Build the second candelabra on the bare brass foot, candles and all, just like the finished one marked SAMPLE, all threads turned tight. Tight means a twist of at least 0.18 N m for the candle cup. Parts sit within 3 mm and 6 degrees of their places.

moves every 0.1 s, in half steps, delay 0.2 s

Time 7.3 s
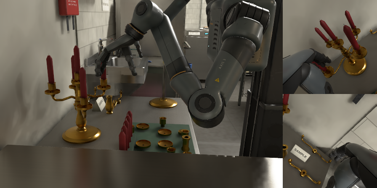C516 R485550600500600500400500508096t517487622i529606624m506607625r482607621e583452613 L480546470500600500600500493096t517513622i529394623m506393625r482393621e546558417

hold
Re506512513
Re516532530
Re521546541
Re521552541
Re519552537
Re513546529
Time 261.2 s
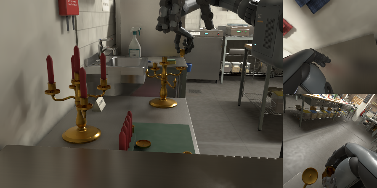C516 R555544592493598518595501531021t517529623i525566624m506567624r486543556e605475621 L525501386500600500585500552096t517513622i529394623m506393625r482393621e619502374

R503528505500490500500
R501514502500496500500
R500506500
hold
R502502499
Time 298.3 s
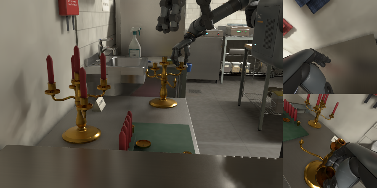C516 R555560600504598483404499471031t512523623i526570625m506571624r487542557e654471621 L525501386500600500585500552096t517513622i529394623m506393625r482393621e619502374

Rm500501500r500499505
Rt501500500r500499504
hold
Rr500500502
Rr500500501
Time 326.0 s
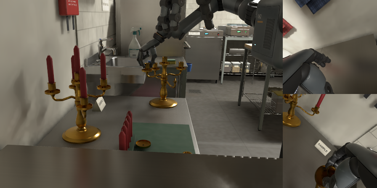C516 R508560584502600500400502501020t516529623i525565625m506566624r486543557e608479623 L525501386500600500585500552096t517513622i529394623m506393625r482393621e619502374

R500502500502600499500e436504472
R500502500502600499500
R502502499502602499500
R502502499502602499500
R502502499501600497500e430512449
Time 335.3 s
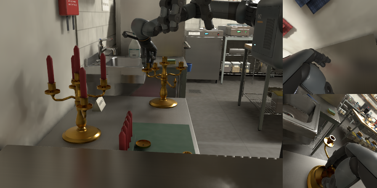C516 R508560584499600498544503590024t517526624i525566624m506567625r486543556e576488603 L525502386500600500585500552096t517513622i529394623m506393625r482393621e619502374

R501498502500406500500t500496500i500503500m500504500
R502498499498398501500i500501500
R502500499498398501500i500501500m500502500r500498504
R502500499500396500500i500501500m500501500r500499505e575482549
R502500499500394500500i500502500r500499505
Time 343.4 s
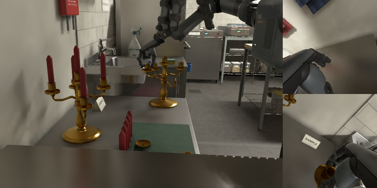C516 R509560585504600501401504510034t517521624i526572625m506572624r487540566e607480623 L525501386500600500585500552096t517513622i529394623m506393625r482393621e619502374

R500498500498434501500
R498496501500436500500
R500498500500436500500
R500498500498436501500e479526498
R500500500500428500500e475542498
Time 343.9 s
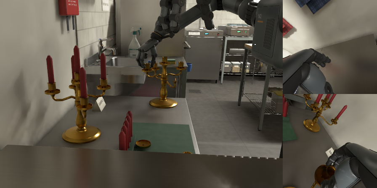C516 R508560585502600502416503446034t517521624i526572625m506572624r487540567e606478622 L525501386500600500585500552096t517513622i529394623m506393625r482393621e619502374

R501502502500412500500
R501500502499400498500
R500498500499396498500
R499500498499398498500
R500502500501402497500e419528443
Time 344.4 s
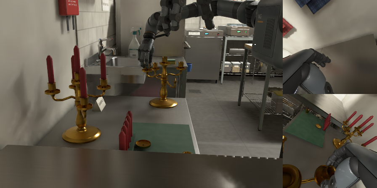C516 R508559585500600502470502405034t517521624i526572625m506572624r487540567e597487620 L525501386500600500585500552096t517513622i529394623m506393625r482393621e619502374

R501500502502414499500
R501498502502434499500
R501500502504458498500
R501500502504480498500
hold
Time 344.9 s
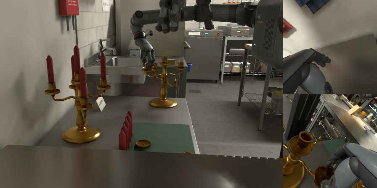C516 R508559584498600500553501415034t517521624i526572625m506572624r487540567e578495606 L525501386500600500585500552096t517513622i529394623m506393625r482393621e619502374

hold
R501500502500500500500
hold
hold
R502502499t500507500i500495500m500495500
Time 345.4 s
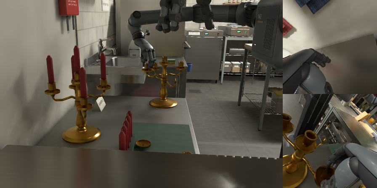C516 R508559585498600501557501418034t517521624i526572625m506572624r487540567e577495606 L525501386500600500585500552096t517513622i529394623m506393625r482393621e619502374

R504502498i499490500
Rt500506500i500495500m500495500
Rt500501500i500495500m500495500
Ri500499500m500495500
R502500499500504500500t501508498i500497499m500498499
R500500500500526500500t501514496i500495498m500497498r500500497
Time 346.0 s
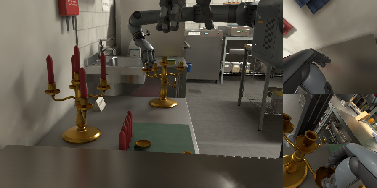C516 R509560585498600501557501418023t516525624i525565625m506566625r487540567e578495606 L525501386500600500585500552096t517513622i529394623m506393625r482393621e619502374

R500500500500552500500t501514496e532484531
R502498499500574500500i500495499m500495498r500500497
R501498497501590502500i499494499r500500497
R501498497501598502500t502513497m500493498r500500497
R499498498498602501500t502515497i499492498r500500497e577466544
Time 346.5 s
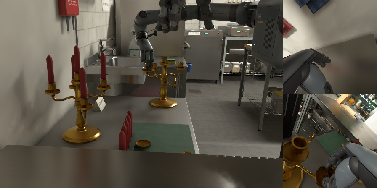C516 R509560585500600502508502400021t516528623i525564625m506567624r487540563e588492615 L525501386500600500585500552096t517513622i529394623m506393625r482393621e619502374

R499498498498596501500t503516496m500492498r500500497
R498498501501592502500m500492497e558460522
R498500501501582502500r500501498
R498500501501572502500r500501498
R498500501501566502500e524480504
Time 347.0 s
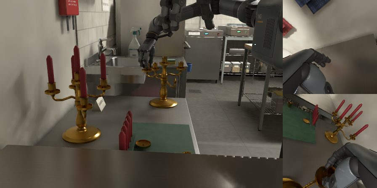C516 R509560584502600502428503431020t517528624i525564625m506566624r487541558e605482623 L525501386500600500585500552096t517513622i529394623m506393625r482393621e619502374

R498500501501566502500
R500498500500568500500t501516495r500501499
R498498501498568501500
R498500501501576502500e490506498
R499500503501590502500
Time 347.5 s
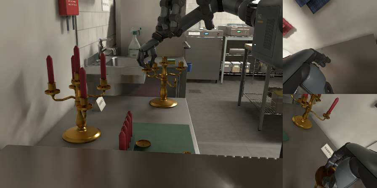C516 R508560584503600500401503486020t516529624i525564625m506566624r487542556e609481624 L525501386500600500585500552096t517513622i529394623m506393625r482393621e619502374

R499500503500602500500
R499498503500606500500
R499498503500606500500e429506466
R500498504502606499500
R502498504502604499500
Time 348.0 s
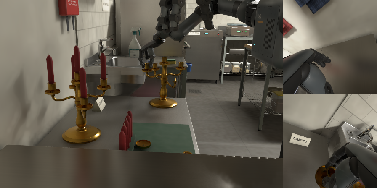C516 R508560584502600498423503563020t516529623i525564625m506567624r486542556e600484621 L525501386500600500585500552096t517513622i529394623m506393625r482393621e619502374

R502500504502604499500
R502500504502602499500e437516450
R503498503502598499500
R505498502500586500500
R504498500499564498500e470508468
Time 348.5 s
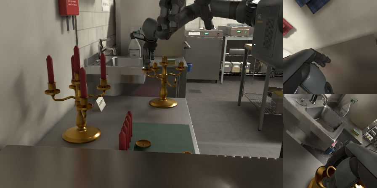C516 R507560584499600497517503598020t517528624i525564625m506566624r486542556e579488606 L525502386500600500585500552096t517513622i529394623m506393625r482393621e619502374

R504498500499542498500e480496476
hold
R504498500500504500500
hold
hold
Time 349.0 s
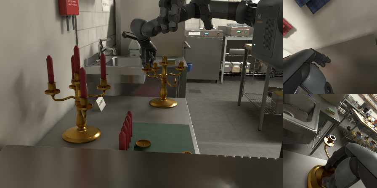C516 R507560585499600497550503587020t517528624i525564625m506566624r486542556e574489601 L525502386500600500585500552096t517513622i529394623m506393625r482393621e619502374

Rt501509498i500495499m500496499
R504498500500492500500t500501500i500499500m500499500
R504498498500472500500t500499500i500501500m500501500
R502498499500448500500t500499500i500502500m500502500
R502500499499424503500t499499500i500502500m500503500e534480535
R502500499499408503500t499498500i500502500m500503500
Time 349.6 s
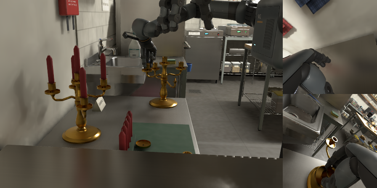C516 R508560585500600498532502595024t517526624i525566625m506567625r486542556e576488604 L525501386500600500585500552096t517513622i529394623m506393625r482393621e619502374

R502500499500398500500t499495500i501506500m500505500r500499503
R502500499500396500500m500503500r500498506
R502500499498394501500r500498506e574484550
R501498497498392501500t500499500r500499506
R503498497498392501500r500500504
